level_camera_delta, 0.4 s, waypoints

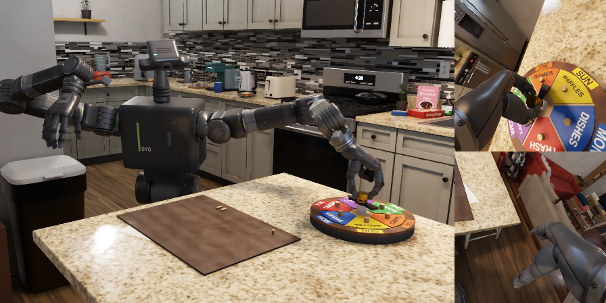R -465 291 1329, 0 100 0, -20 0 -98, 96, tips 15 -12 123, 21 106 124, 4 106 125, -13 107 122, -28 104 102. L 374 398 1181, 0 100 1, -99 -1 17, 24, tips 18 -26 124, 24 -64 125, 6 -65 125, -10 -41 58, -21 -40 53. Base. Camera 484, 0 23 97, 100 -1 0

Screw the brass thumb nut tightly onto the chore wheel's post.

R500500500500500500500 L500500500500595500485t496484495i499508498m500507497r500499498l500499498 B500500500
